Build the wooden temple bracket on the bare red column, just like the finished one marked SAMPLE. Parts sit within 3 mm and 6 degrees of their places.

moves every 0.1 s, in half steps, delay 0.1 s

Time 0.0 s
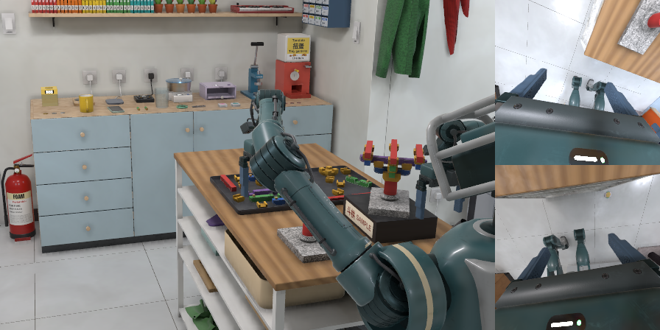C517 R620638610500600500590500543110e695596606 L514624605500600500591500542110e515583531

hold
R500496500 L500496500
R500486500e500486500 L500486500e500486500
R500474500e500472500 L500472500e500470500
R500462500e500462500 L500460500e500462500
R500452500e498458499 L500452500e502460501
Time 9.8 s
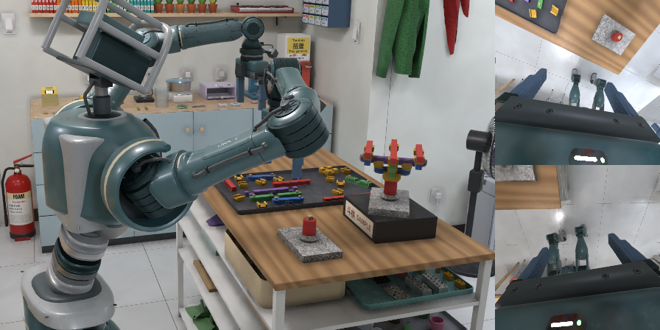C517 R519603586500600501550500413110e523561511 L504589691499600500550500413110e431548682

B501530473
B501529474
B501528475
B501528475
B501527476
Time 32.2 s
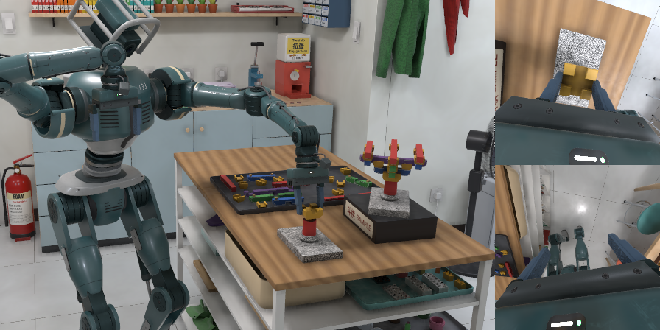C517 R416603651501600500424500435110e343561635 L548661666508596475405500469054e511596746

hold
hold
hold
hold
L500500500500502500510
hold
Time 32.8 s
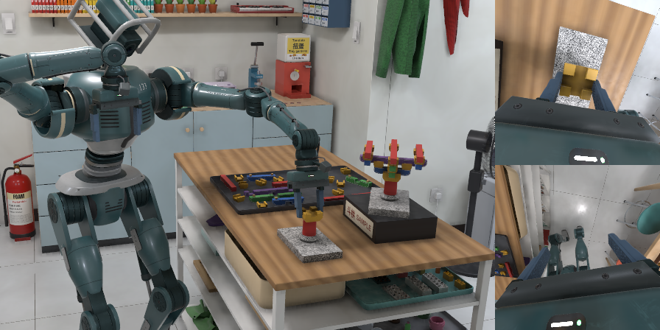C517 R416603651500600500424500435110e343561635 L548663666508597476405500469054e511596746

hold
hold
L500494500
L500482500
L502466508498496501500
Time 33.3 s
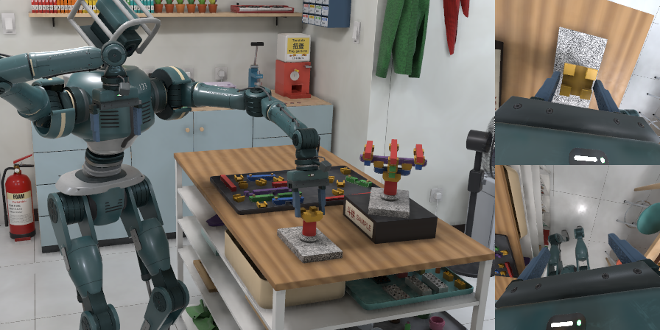C517 R416603651500600500424500435110e343561635 L548662666508597476405500470064e511596746

L504454523498492501500
L508454542499484503500
L510464561498474504500e519468570
L512474574496468505500e518472584
L512482578494466506500e515480583
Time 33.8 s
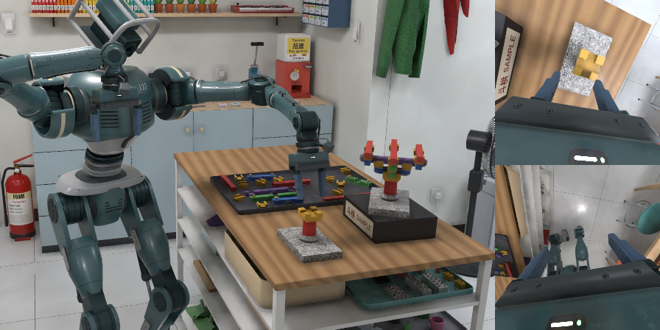C517 R416603651500600500424500435110e343561635 L549652677510596475411497455064e514589757

L514486577494466506500
L514490577494466506500
L513490580495466507500
L513488580494466506500
L514488577494466506500
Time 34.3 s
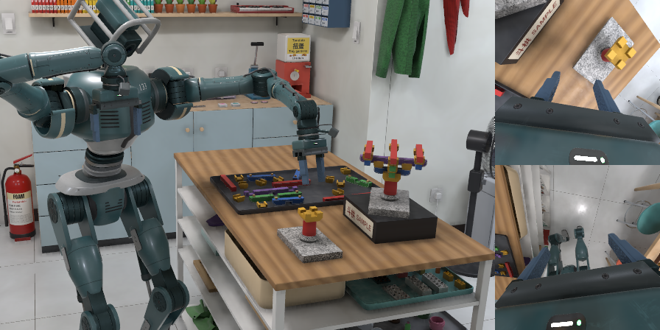C517 R416603651501600500424500435110e343561635 L553648699514595473431490428064e517586780

L514490577492466507500
L513490580492466507500
L513488580492466507500
L512488578492466507500
L514490577492466507500
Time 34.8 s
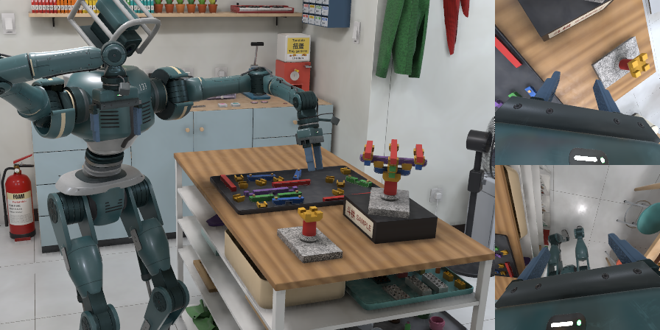C517 R416603651501600500424500435110e343561635 L557645721518594471459480411064e513589802

L515492579492466507500
L513492580492468507500
L512490578492468507500
L512490578492468507500
L515492579491466508500
